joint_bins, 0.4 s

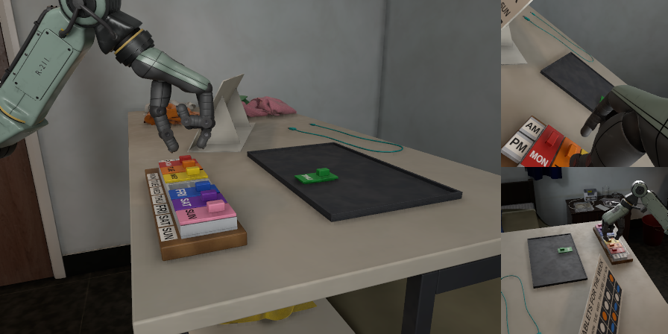R joints 26 -2 136 19 -100 -23, 472 -97 90, 1 0 -100, 99 11 1, 17, tips 19 31 149, 20 82 150, 8 52 90, -14 48 79. Torso joints 623. Base. Camera 448 -745 230, 20 94 -29, 98 -22 -3

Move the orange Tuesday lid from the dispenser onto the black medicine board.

128 124 118 126 137 124 38 128 128 128 128 128 128 128 128 128 128 128 128 128 128 128 128
